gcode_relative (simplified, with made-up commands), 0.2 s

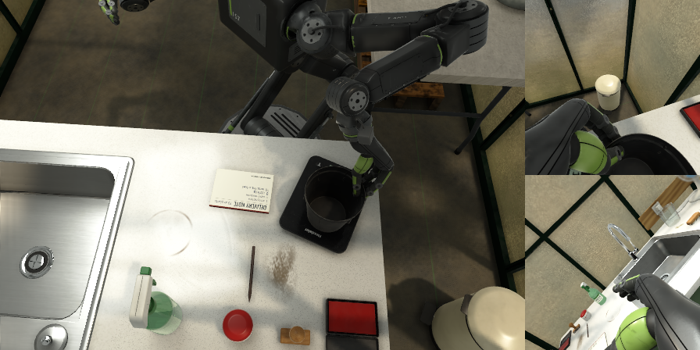R 359 -80 278, -1 99 -14, 100 1 -1, 96, tips 15 -12 123, 21 106 124, 4 106 125, -13 107 122, -28 104 102. L 243 563 120, 50 21 -84, 68 -69 24, 0, tips 16 -38 124, 21 -53 125, 5 -54 125, -13 -47 120, -28 -51 109. Camera 642 687 891, -30 -34 -89, -75 66 0

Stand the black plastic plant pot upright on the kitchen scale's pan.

T2 G91 G1 X-0.4 Y0.1 Z-1.4 A0.0 B0.0 C0.0 S0.5
T2 M100 (thumb) -0.3 4.0 1.2
T2 M100 (index) 0.7 -2.3 0.6
T2 M100 (middle) -0.1 -1.3 1.1
